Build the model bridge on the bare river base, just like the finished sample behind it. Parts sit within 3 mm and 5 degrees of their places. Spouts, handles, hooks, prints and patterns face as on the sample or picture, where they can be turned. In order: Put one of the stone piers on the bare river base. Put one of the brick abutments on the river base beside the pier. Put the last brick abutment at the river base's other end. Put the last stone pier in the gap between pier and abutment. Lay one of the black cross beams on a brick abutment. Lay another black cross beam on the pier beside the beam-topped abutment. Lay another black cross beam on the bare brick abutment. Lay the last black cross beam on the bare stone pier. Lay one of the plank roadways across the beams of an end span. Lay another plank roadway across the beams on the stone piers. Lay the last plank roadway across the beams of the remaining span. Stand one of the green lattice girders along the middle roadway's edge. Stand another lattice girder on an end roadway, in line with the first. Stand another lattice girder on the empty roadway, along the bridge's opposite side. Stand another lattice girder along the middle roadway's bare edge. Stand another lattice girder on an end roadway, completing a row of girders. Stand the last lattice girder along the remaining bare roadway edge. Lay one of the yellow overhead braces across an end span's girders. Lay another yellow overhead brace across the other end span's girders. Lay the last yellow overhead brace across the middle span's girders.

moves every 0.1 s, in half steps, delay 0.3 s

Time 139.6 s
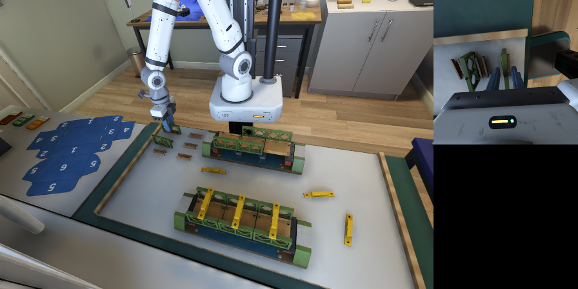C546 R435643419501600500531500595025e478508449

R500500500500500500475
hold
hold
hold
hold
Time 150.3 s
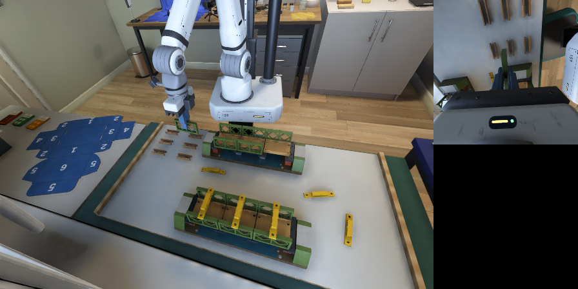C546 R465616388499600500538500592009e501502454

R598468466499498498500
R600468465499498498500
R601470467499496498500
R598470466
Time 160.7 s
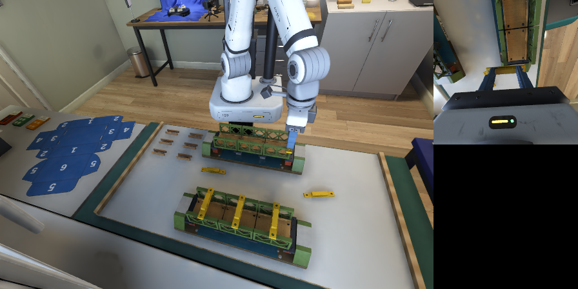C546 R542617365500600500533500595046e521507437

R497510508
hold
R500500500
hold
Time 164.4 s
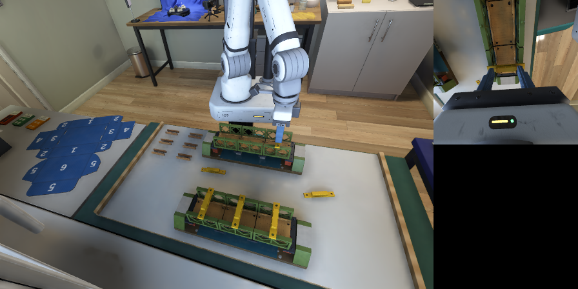C546 R539620373501600500530500595051e518504444

R552520416501484502500
R553530413500482500500
R553538413500482500500
R551546418500482500500
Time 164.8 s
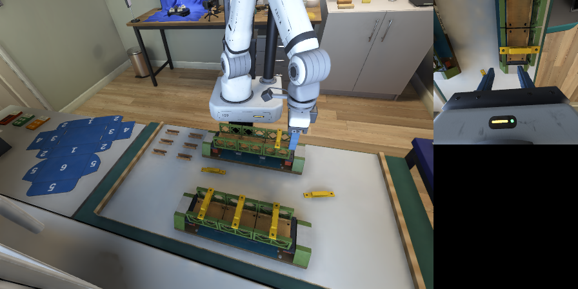C546 R548620358500600500521500598051e523509431

R548556424499482498500
R539566436497484499500
R527570454498488501500
R515560474500492500500
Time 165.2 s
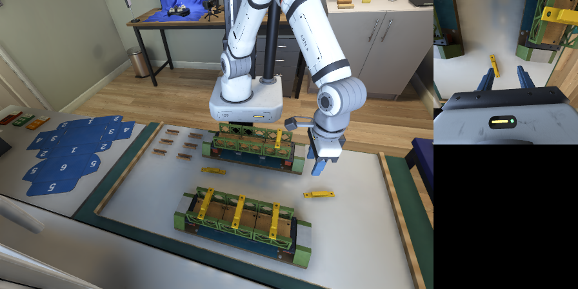C546 R559630340500600501508499600051e531521413

R506542489499496498500
R501524497497498499500
hold
hold
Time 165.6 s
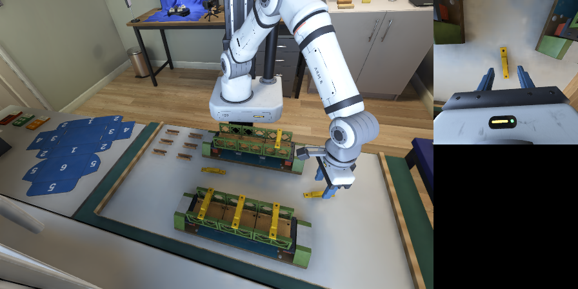C546 R563643333500600501501499600051e535530404

hold
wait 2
R500512500500500500476
R500524500
R500524500
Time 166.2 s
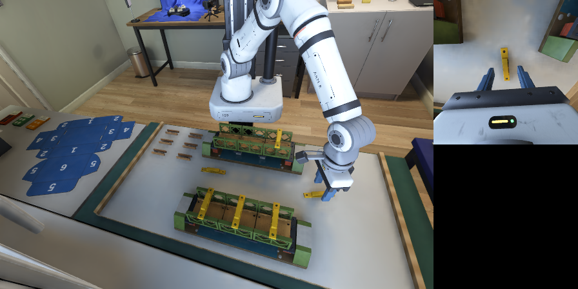C546 R563644333500600500501500600051e536530404

R500516500
hold
R500502500
hold
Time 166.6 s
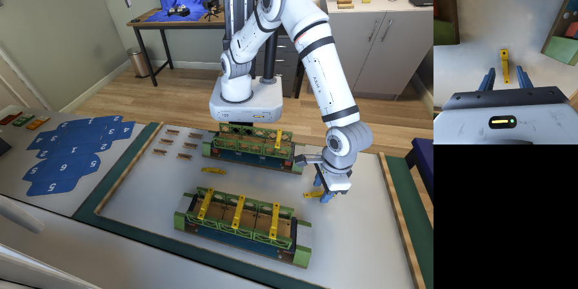C546 R563648333500600500501500600042e536532402

hold
hold
hold
R500500500500500500479
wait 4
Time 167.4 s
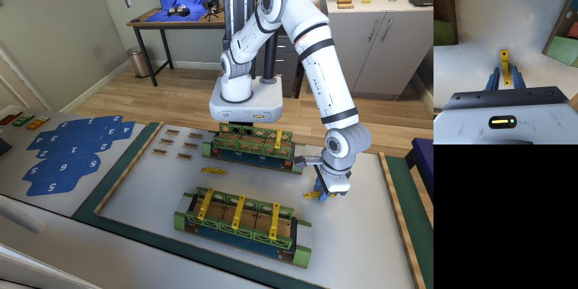C546 R563649333500600500501500600023e536533402

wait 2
R501496502
R501486502
R498472501500498500500
R494452502500492500500
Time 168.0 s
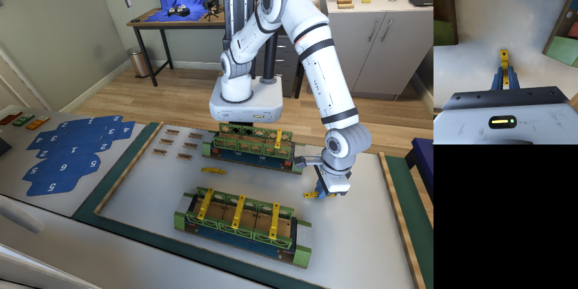C546 R563649333500600500501500600011e536532402

R492432508500482500500
R483420516500474500500
R469418526502468499500
R456424535503466501500
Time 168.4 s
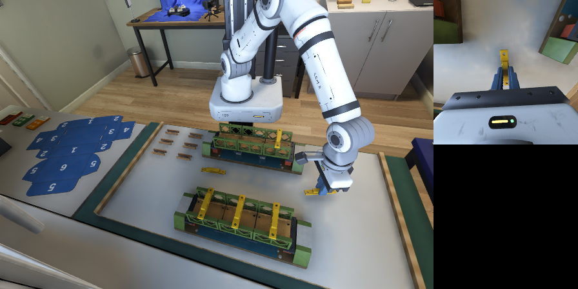C546 R563643334500600500498500600011e535530404

R448434541501466502500
R440448549500466500500
R434460555500466500500
R431470559500464500500
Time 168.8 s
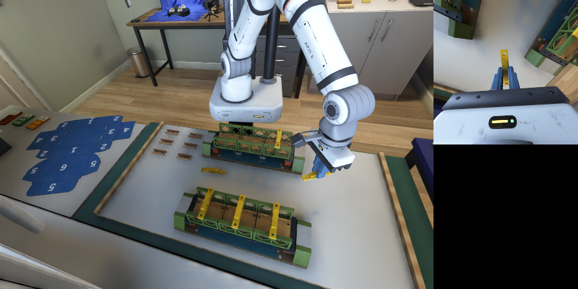C546 R555624340500600501472499596011e528517418

R427480558501464502500
R425486559503466501500
R426490561503466501500
R428490560500466500500
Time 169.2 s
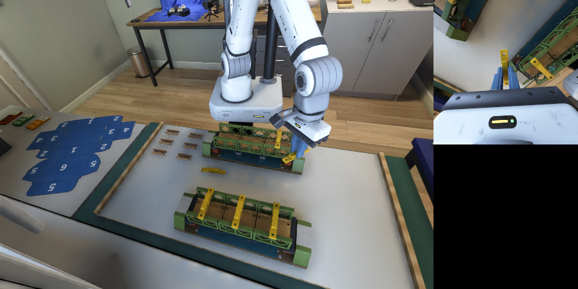C546 R540616352501600500448500585011e519509431

R428490560500464500500
R426492561501464502500
R426494561501466502500
R425498559500466500500
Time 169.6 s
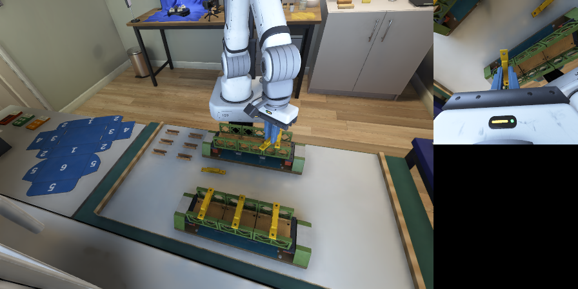C546 R524613365501600500427500569011e513504444

R425502559500466500500
R431510557501468502500
R440518549501472502500
R457524533501482502500
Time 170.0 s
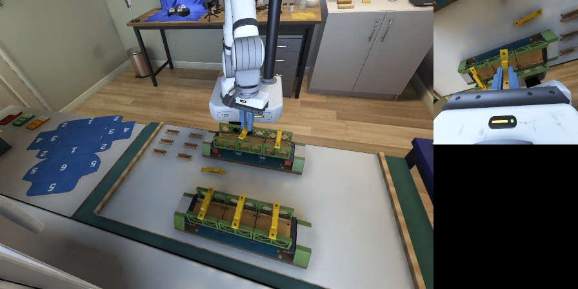C546 R508613378501600500412501547011e509501456

R479526517501492502500
R493520505
hold
hold
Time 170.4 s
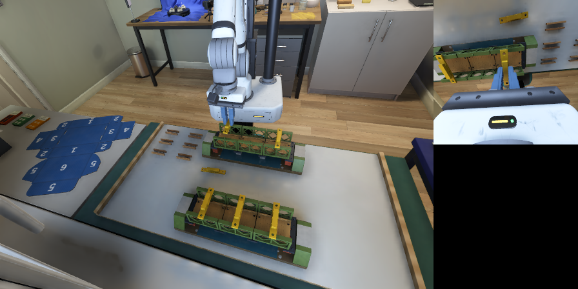C546 R497616387501600500405501532011e508501460

hold
hold
hold
R502512499
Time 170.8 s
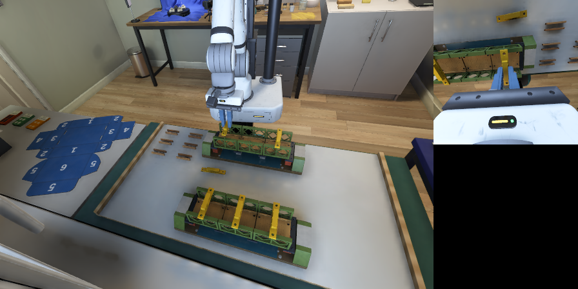C546 R496618387500600501405500531011e508501459

R502522499
R500522500
R501516502
R501512502
R500510500
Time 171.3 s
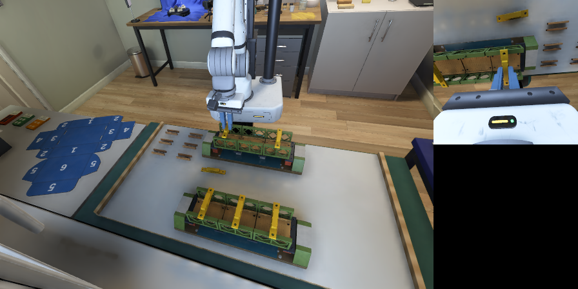C546 R496622387500600501405500531011e508501456

hold
R500504500
hold
hold
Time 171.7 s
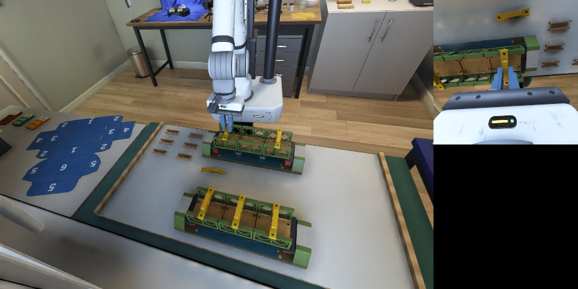C546 R496624387500600501405500531011e507502455

R500516500
R500528500
R500530500
R500528500
R500516500502498499500
R500506500
R500504500
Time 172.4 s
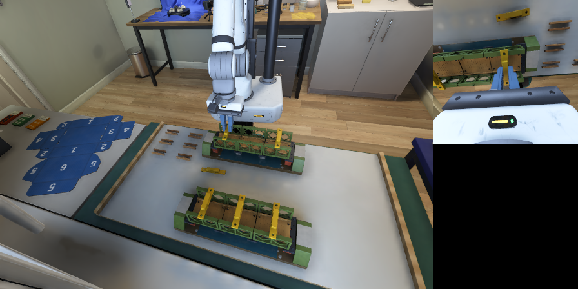C546 R496624387500600500405500531011e507501454

hold
R500502500
hold
R500502500500500500540
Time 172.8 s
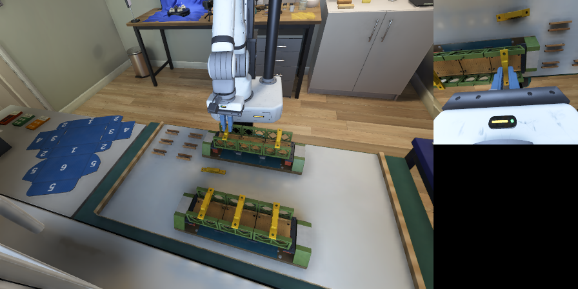C546 R496624387500600501405500530011e507502455

R500502500500500500540
R500502500502500499540
R500502500502500499540
R500500500500500500536
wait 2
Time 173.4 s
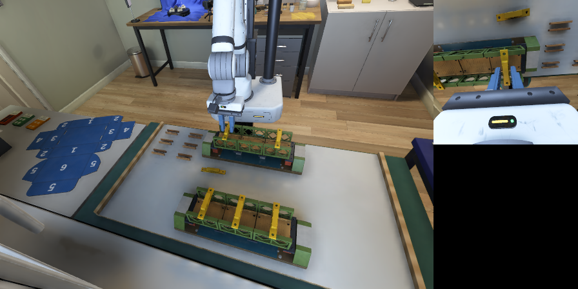C546 R496624387500600501405500530026e507502454

hold
R500498500
R498486496
R494472490
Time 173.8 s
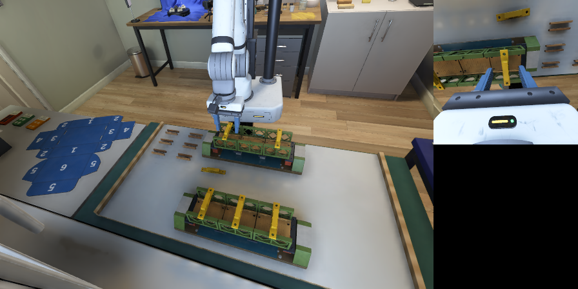C546 R496624387500600501405500530062e507502454

R480468472
R466470449500498500500
R457484433500496500500
R455502428500496500500
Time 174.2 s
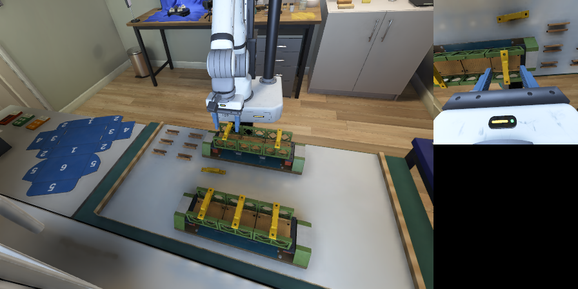C546 R495620386500600501405500530062e507502455

R457530433500496500500
R465554443498496501500
R475574461498496501500
R483582475498496501500
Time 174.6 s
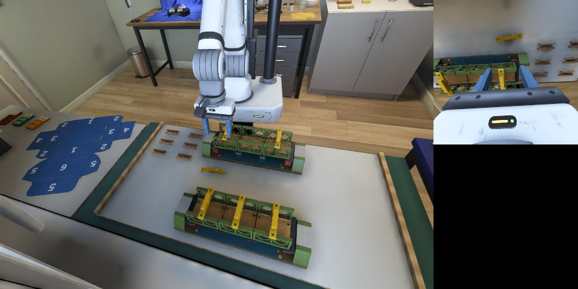C546 R486618371501600501404500528062e503505441

R491580484500496500500
R497570493
R499548498498498501500
R500528500
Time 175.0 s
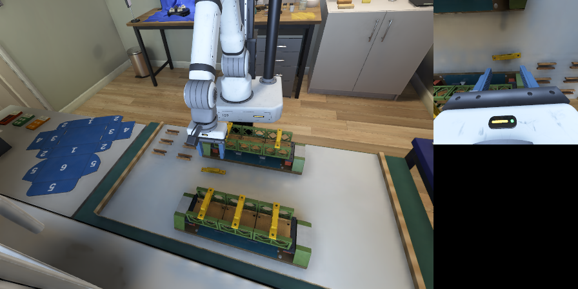C546 R481634363501600501403500525062e498512426

R500512500
R500504500
hold
hold
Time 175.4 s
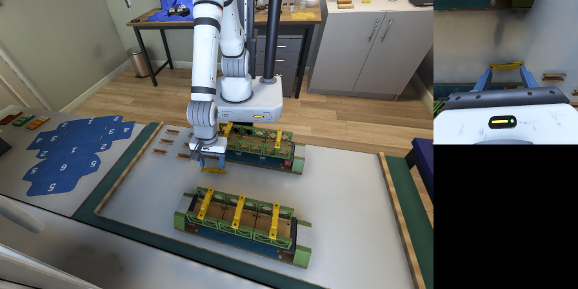C546 R481644363500600501403500524062e496515421

hold
R499510503
R499520503
R500522500
R500516500
